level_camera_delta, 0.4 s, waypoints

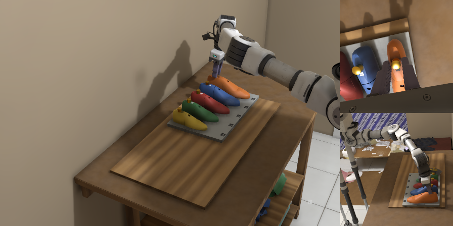R 161 821 1592, -14 99 9, 51 -1 86, 21. Base. Camera 928, -2 54 84, 100 4 0

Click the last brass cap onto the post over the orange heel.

R500499500500500500509 B500500500
